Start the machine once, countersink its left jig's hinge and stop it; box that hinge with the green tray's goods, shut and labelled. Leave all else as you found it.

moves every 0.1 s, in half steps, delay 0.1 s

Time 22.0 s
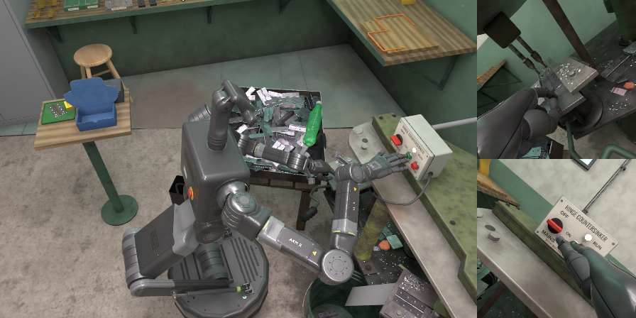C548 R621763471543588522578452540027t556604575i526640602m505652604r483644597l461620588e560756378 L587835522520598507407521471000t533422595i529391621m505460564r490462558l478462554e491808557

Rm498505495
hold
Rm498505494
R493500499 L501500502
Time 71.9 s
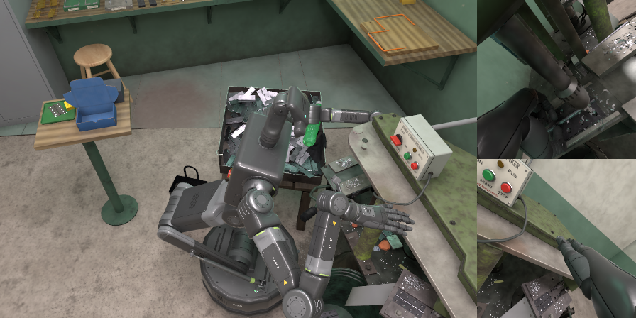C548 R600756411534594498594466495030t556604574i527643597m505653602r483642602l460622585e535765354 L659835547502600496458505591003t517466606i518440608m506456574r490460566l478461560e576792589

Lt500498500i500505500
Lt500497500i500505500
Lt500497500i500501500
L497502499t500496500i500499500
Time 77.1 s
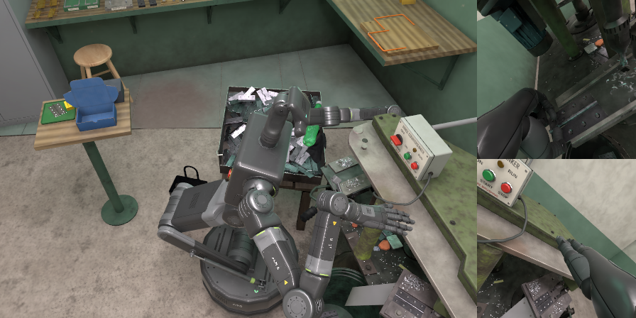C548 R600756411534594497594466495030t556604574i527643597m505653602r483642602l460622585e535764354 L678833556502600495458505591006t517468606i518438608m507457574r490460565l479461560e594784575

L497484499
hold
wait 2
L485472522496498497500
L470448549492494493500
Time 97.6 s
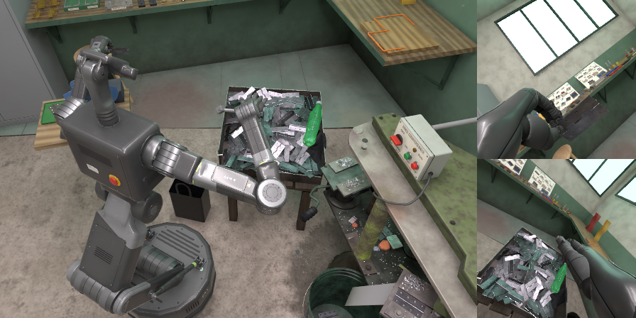C548 R494744537503597526512474596030t556604574i527643597m505653602r483642602l460622585e513728434 L322737650503571570497570429000t513460623i523448624m506449624r490457556l478458551e295774543

B478535585
Li498510496 B479533581
B479532579
B480531575
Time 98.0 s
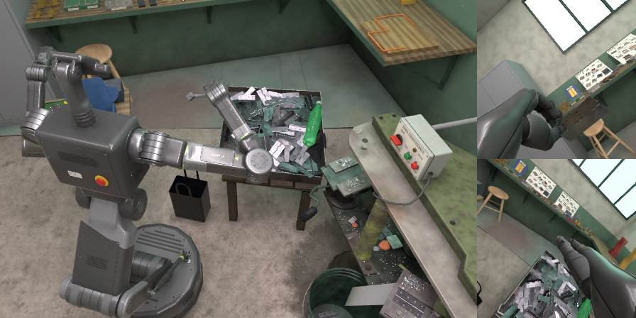C548 R455744561496597526486474596030t556604574i527643597m505653602r483642602l460622585e502728463 L259738625484571569516570431000t513460623i524449625m506449624r490457556l478458551e265774518

B481530571
B483528566
B484526563
B486524558
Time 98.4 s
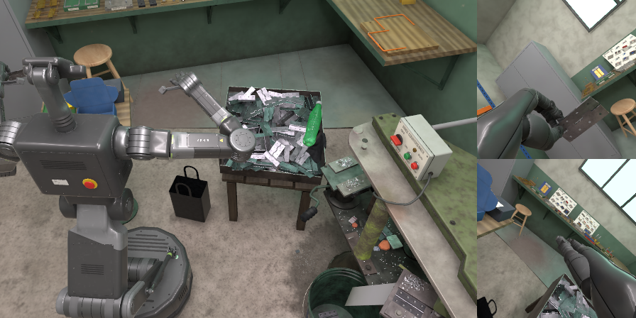C548 R427744570492597525470474592030t556604574i527643597m505653602r483642602l460622585e488728484 L222737599472571565527571435000t513460623i524449625m506449624r490457556l478458551e245774492

B487521551
B489519545
B490516539
B492514533
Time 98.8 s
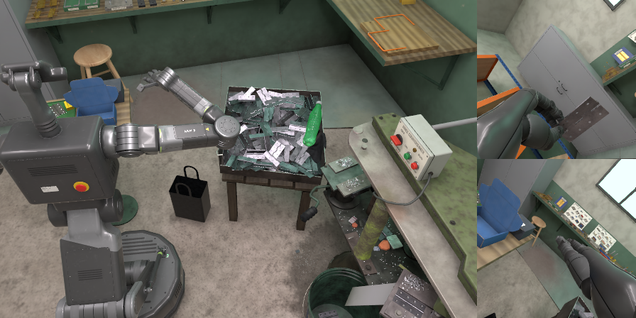C548 R402744575488597523457474586030t556604574i527643597m505653602r483642602l460622585e476728497 L196737574463571560536571439000t513460623i524449625m506449624r490457556l478458551e235774473

B493511526
B495509519
B497506513
hold
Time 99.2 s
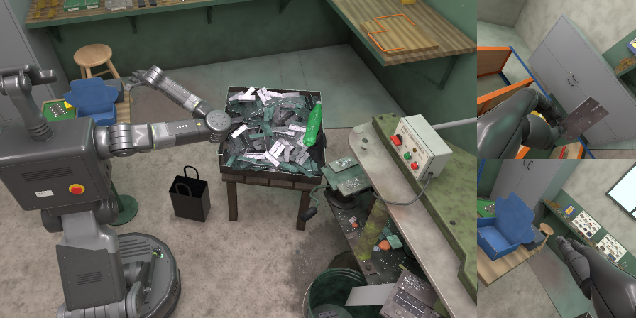C548 R390744575487597523451474583030t556604574i527643597m505653602r483642602l460622585e470728503 L184737560459571558541571442000t513460623i524449625m506449624r490457556l478458551e230774463

hold
hold
hold
hold
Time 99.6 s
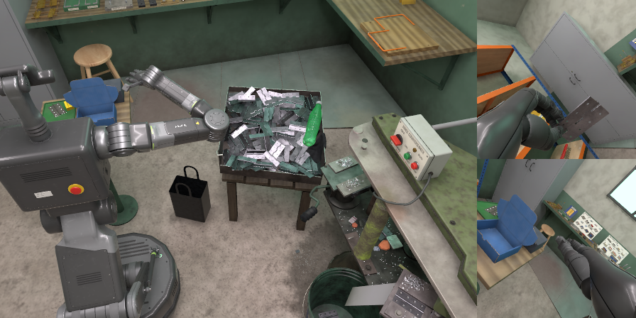C548 R389744576487597522451474583030t556604574i527643597m505653602r483642602l460622585e470728503 L184737559459571557541571442000t513460623i524449625m506449624r490457556l478458551e230774463

Lt504476489i497511495
hold
hold
L544506501500502504500
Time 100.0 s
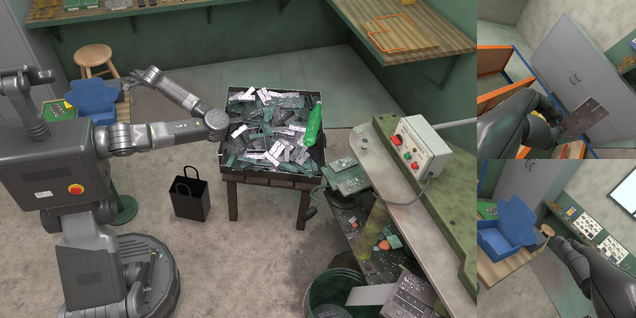C548 R389744576487597522451474583030t556604574i527643597m505653602r483642602l460622585e470727503 L184737559459571557541571442000t513460623i525449624m506449624r490457556l478458551e230774463

L587512500499504507500
L616518500500506509500
L615516498501508511500
L614518499500508512500
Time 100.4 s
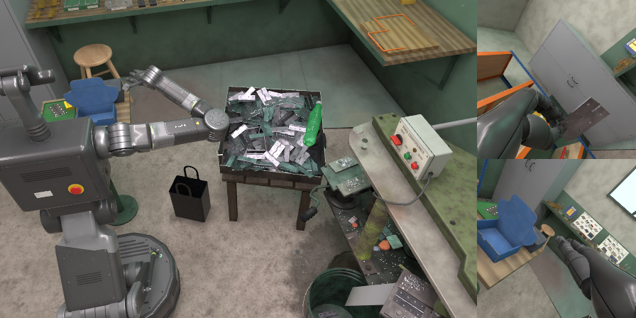C548 R389744576487597522451474583030t556604574i527643597m505653602r483642602l460622585e470728503 L202740559457568559535573441000t513460623i525449624m506449624r490457556l478458551e239781462

L612518500499508510500
L613518502500506509500
L613518502500506509500
L613520502500506509500
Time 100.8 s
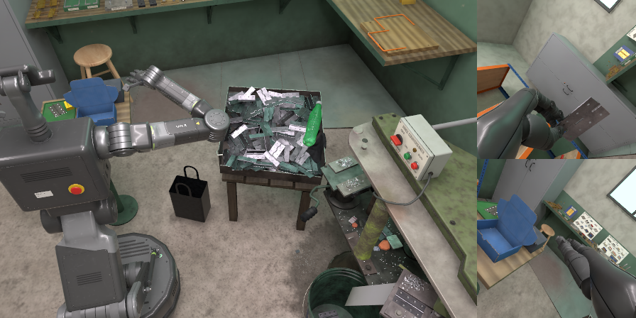C548 R389744576487597522451474583030t556604574i527643597m505653602r483642602l460622585e470728503 L222743559455565561528575440000t513460623i525449624m506449624r490457556l478458551e251788461

L611520503499508510500
L610522508498508508500
L608522514498508505500e562518500
L606526519499508503500e539510504
